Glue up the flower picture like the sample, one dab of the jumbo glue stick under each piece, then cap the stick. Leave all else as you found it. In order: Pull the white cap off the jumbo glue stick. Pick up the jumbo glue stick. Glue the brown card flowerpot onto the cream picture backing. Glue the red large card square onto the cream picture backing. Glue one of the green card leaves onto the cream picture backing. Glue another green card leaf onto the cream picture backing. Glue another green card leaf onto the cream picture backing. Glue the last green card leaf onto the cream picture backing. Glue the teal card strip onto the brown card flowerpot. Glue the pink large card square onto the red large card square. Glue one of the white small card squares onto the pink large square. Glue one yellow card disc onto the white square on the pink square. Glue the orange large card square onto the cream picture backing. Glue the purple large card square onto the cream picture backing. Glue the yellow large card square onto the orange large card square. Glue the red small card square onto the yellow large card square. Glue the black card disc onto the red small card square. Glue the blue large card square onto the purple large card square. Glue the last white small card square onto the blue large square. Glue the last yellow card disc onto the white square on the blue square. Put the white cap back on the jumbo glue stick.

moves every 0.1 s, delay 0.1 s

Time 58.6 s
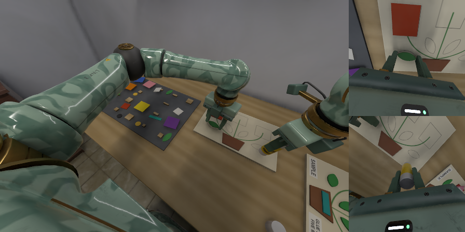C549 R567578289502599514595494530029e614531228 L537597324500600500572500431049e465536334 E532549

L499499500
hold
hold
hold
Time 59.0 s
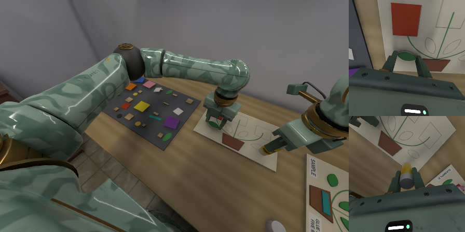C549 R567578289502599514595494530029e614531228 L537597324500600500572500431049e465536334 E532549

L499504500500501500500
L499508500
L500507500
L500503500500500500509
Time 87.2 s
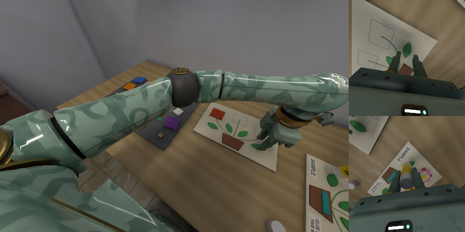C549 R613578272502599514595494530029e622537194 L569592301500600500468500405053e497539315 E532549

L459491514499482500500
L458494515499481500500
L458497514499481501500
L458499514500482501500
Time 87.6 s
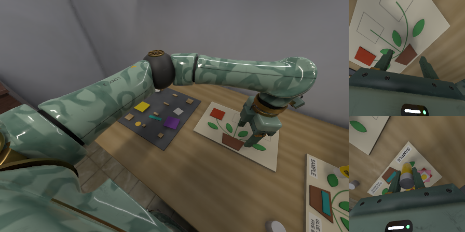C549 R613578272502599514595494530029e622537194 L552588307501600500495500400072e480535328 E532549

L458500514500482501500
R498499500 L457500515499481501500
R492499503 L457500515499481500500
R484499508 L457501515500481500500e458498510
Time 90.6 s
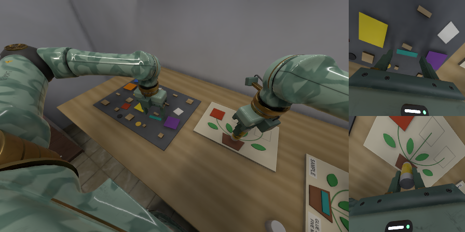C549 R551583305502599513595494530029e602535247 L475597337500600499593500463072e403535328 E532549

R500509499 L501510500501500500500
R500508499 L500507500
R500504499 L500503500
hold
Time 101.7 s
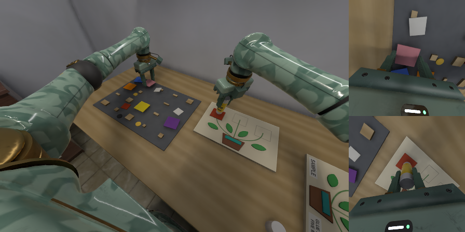C549 R547582338501599514595494530029e577536265 L462594399500600500438500421055e427546336 E532549

R520488478 L527485481500507500500
R528491470 L538489475500509500500
R532494465 L543492471500510500500
R534496463 L546495469499511500500
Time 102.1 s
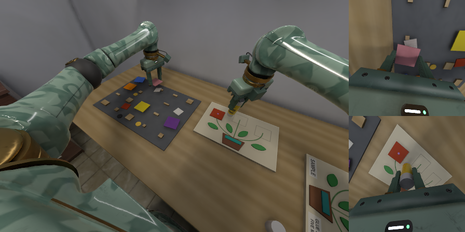C549 R556579329501599515595494530029e588534259 L474590391500600501430500428055e427546336 E532549

R534498464 L546497469499511500500
R532500465 L545499470500510500500
R527500470 L545500469500510500500
R522500476 L545499469499511500500
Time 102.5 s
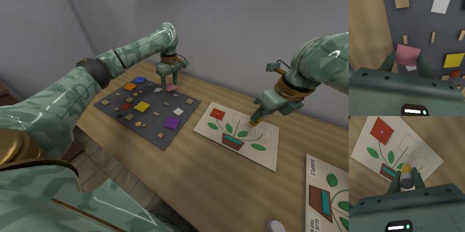C549 R569578314501599515595494530029e603534245 L493589378500600501420500440055e434546337 E532549

R514500484 L545499469499511500500
R507500492 L544500470500510499500
R502499497 L544500470500510499500
L544500470500510500500
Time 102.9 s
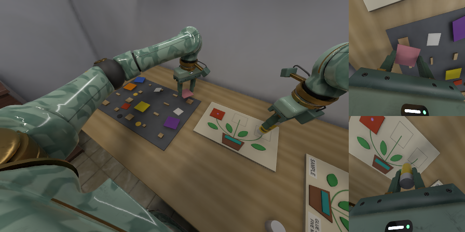C549 R575578308501599514595495530029e609535238 L515589362500600500411500455055e449547337 E532549

L545501470500510500500
L545505470500511500500
L543508471500511500500
L539510473500510499500
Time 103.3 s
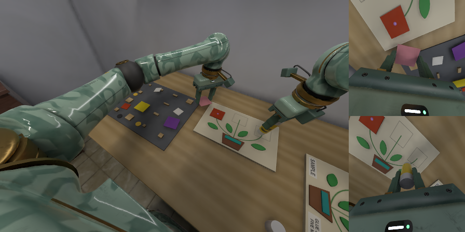C549 R575578308501599514595494530029e609534238 L535591350499600500405499470055e466547333 E532549

L533511477500508499500
L524510483500507499500
L515508489500505500500
L507505495
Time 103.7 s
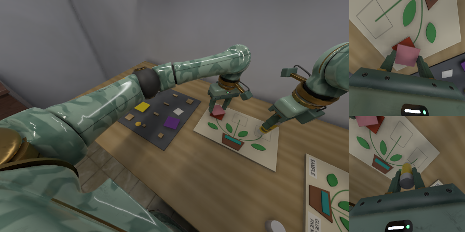C549 R575578308501599514595494530029e609535238 L546596342499600500402499481055e476550329 E532549

L502502498
L500500499500500499500
hold
hold
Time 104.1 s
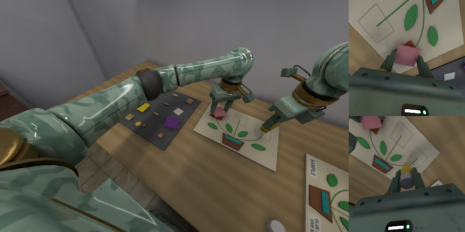C549 R575578308501599514595495530029e609535238 L546597341500600500402500481055e476551328 E532549

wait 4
L499499499
hold
hold
hold
L500504499500501500500
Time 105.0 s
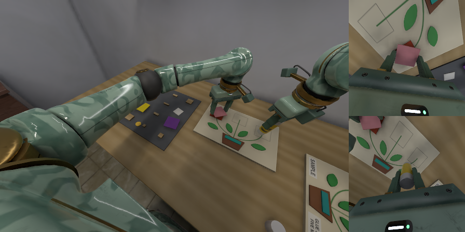C549 R575578308501599514595495530029e609535238 L546596341500600500402500481055e476551328 E532549

L500508499
L500508499
L500504499501501500509
hold
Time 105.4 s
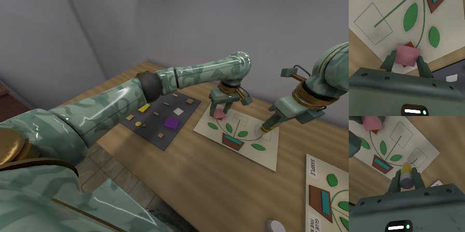C549 R575578308501599514595495530029e609535238 L546599341500600500402500482064e476552328 E532549

L499500499500500500500
hold
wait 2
L500493499
R499499500 L498485499500499500500
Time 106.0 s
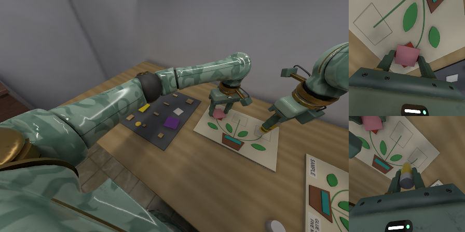C549 R575578308501599514595495530029e609535238 L546599341500600500402500482064e476552328 E532549

R494499504 L492481500500496500500
R488499511 L483481502500493500484
R479499521 L468485504500488500500
R472499529e474501531 L456488504500485500500
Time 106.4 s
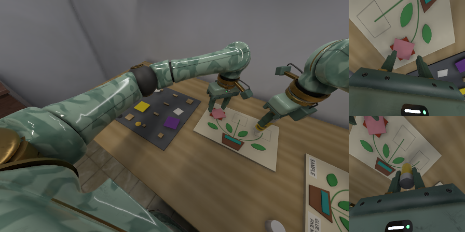C549 R570578313501599514595495530029e605534243 L539591342500600500404500472048e468547332 E532549

R466500534e467502535 L449493505499483500500
R465501535e463501535 L447498505499482500500
R466503534 L448503505500482500500
R468504533 L450507504500483501500
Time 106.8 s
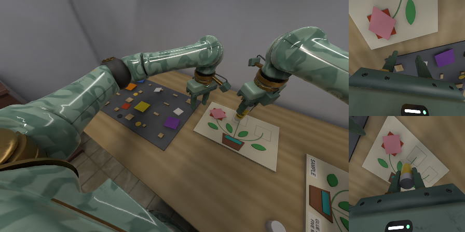C549 R556579328501599513595495530029e590534258 L517590344501600501415501448048e446546337 E532549

R472505529 L456509504499484501500
R477505523 L465509503499486500500
R486504514 L478507502500491500500
R493503507 L489504500500495501500
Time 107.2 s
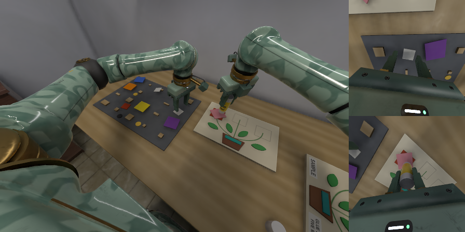C549 R546582338501599514595495530029e577535266 L502594346501600500426501432048e431546336 E532549

L496502500
hold
L499500500500500500500
L500499499
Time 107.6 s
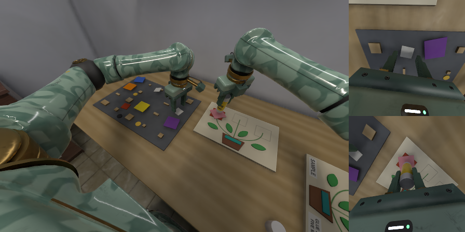C549 R546582339501599514595495530029e576536266 L501594346500600500428500431048e430547336 E532549

hold
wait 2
L500503499
L500507499
R499503499 L500510500
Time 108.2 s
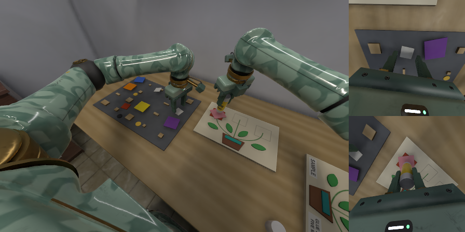C549 R546582339501599514595495530029e576536266 L501596346500600500428500431048e430547336 E532549

R499507499500500499500 L500510500500499500500
R500509500 L500509500
R500508500 L500508499
R500505499 L500505499
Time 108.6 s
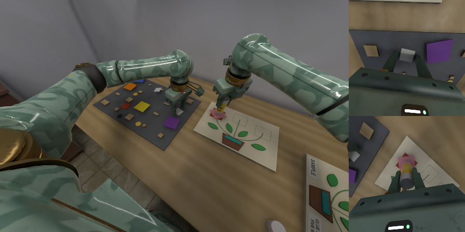C549 R546586339502599514595494530029e575538266 L501600346499600500428500430048e430550336 E532549

hold
hold
L500499500500500500485
hold
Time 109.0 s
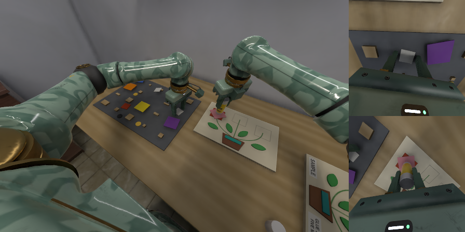C549 R546586339502599514595494530029e576538266 L501601346500600500428500430035e430550336 E532549

hold
hold
L500500499500500499497
hold
hold
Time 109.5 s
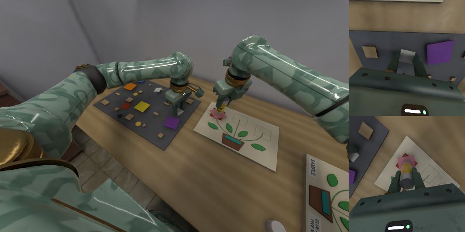C549 R546586339502599514595494530029e576538266 L501601346500600500428500430035e430550336 E532549

R499494499 L499492500
R500487499 L501485500
R506484495 L508480498500499500500
R514486490 L517479497500497501500
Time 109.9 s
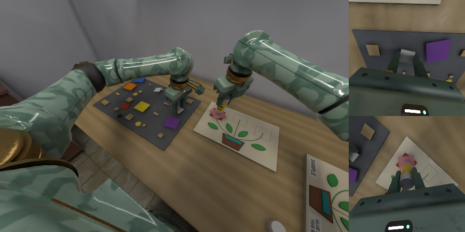C549 R546582339502599514595494530029e576536266 L502597346500600500428500430035e430548336 E532549

R527490483 L533481496500495501500
R537492477 L546486495500494500500
R543494473 L553492494500494500500
R544496472 L554498494500494499500
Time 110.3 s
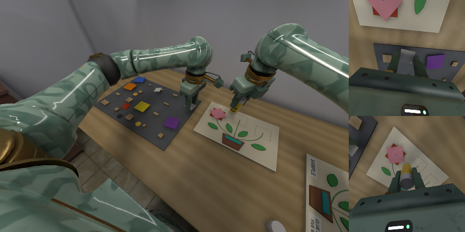C549 R561578330502599515595494530029e591534257 L520590344499600500435499424035e449542337 E532549

R544498472 L552505494500494499500
R542500473499500500500 L549509494501494499500e549507488
R536500477 L540510495501495499500e540508487
R528499481 L530510497500495499500e530507488
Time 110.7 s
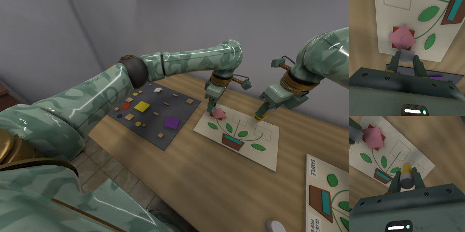C549 R578578319502599514595494530029e604536244 L541593341499600500441499419035e470544332 E532549

R517499488 L518508498
R509500494 L509506499
R503499498 L502503500501499500500
hold
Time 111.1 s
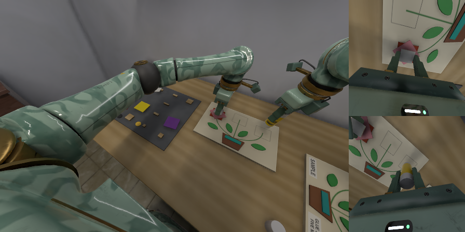C549 R584578315502599514595494530029e607536240 L546596341499600500444499417035e475545330 E532549

hold
L500499500
hold
hold
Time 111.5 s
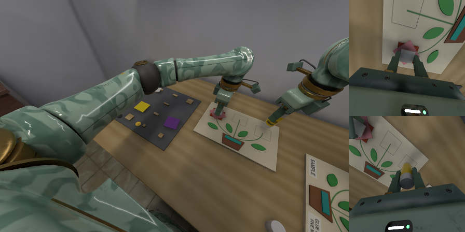C549 R584578315502599514595494530029e607536240 L546596341499600500444500417035e475545330 E532549

hold
L500504499500501499500
L500509500
L500508500
L500504499500500500509
